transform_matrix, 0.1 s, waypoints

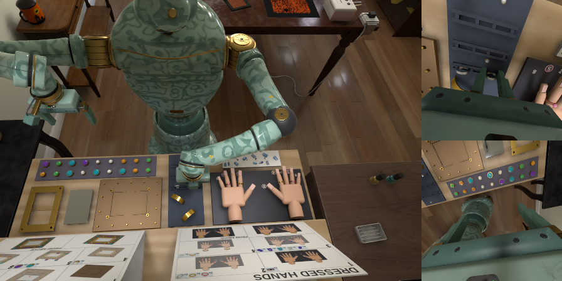R 368 -294 1045, 0 0 -100, 0 -100 0, 110. L 503 69 810, 0 0 -100, -3 100 0, 25. Base. Camera 784 75 1682, -47 7 -88, 5 100 5
right matrix: 1.000 0.000 -0.002 0.368 0.000 -1.000 0.002 -0.294 -0.002 -0.002 -1.000 1.045; gripper: 0.110
left matrix: -1.000 -0.026 -0.002 0.503 -0.026 1.000 0.000 0.069 0.002 0.000 -1.000 0.810; gripper: 0.025
base: 0.000 0.000 0.000

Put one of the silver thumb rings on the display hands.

right matrix: 1.000 0.000 -0.001 0.368 0.000 -1.000 0.000 -0.294 -0.001 0.000 -1.000 1.045
left matrix: -1.000 -0.024 -0.001 0.503 -0.024 1.000 0.003 0.069 0.000 0.003 -1.000 0.825; gripper: 0.022
base: 0.000 0.000 0.001
